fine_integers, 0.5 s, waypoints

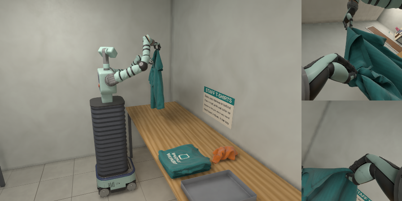R 521 -96 807, 32 38 -87, 90 15 40, 0, tips 15 36 103, 17 47 105, 3 44 103. L 518 83 640, 45 -55 -71, -45 55 -71, 0, tips 12 -39 102, 18 -43 104, 2 -49 106. Base. Camera -184 -2130 960, 28 91 -31, 95 -30 -1
52054,-9618,80727,18689,23705,7958,0,1457,3573,10260,1742,4664,10536,308,4377,10349,51838,8267,64047,-8973,25330,-10440,0,1163,-3897,10209,1789,-4311,10383,244,-4931,10556,0,0,0

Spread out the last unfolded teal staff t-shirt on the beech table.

51926,-8943,82241,18677,22941,7542,1,1508,5049,9542,1657,3219,9905,380,4053,10226,51868,7190,63194,-9185,25212,-10394,248,1269,-2979,10416,1821,-4972,10514,350,-4951,10460,3,21,4
